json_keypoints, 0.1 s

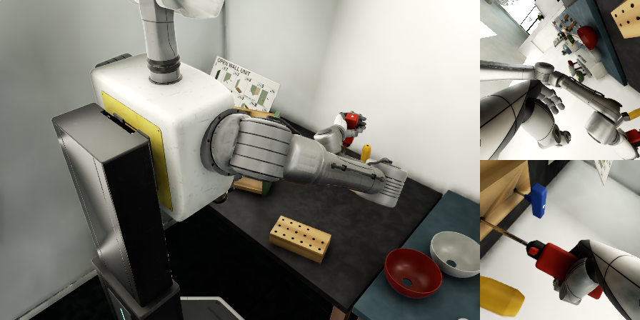R 807 -109 990, 86 -49 -14, 50 86 4, 0, tips 18 43 129, 24 57 132, 6 50 130, -11 56 129. L 397 -78 1052, 99 -7 13, 8 99 -15, 44, tips 14 -21 134, 25 -81 136, 6 -81 135, -11 -82 131. Base. Camera -346 -609 1736, 56 55 -61, 70 -71 0
{"right": {"points": [704.3, -50.1, 1006.5, 802.4, -117.8, 989.4, 812.4, -100.6, 990.3], "thumb": [17.8, 43.1, 128.6], "index": [24.4, 57.2, 131.7], "middle": [6.3, 49.6, 130.5], "ring": [-11.5, 56.3, 128.7]}, "left": {"points": [277.9, -70.3, 1036.5, 399.3, -46.6, 1047.3, 393.9, -109.7, 1056.7], "thumb": [13.6, -20.6, 134.4], "index": [25.3, -80.9, 135.6], "middle": [6.4, -80.7, 135.4], "ring": [-11.4, -81.5, 131.3]}, "base": [0.0, 0.0, 0.000]}

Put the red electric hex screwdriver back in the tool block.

{"right": {"points": [708.3, -49.1, 1004.8, 806.4, -116.8, 987.1, 816.4, -99.5, 987.9], "thumb": [18.9, 60.2, 123.0], "index": [22.4, 47.1, 127.7], "middle": [6.0, 49.3, 129.9], "ring": [-11.5, 55.0, 128.8]}, "left": {"points": [277.7, -70.3, 1036.5, 399.1, -46.7, 1047.4, 393.7, -109.6, 1056.8], "thumb": [13.7, -20.4, 134.4], "index": [25.6, -80.9, 135.2], "middle": [6.3, -80.8, 135.4], "ring": [-11.4, -82.1, 131.3]}}
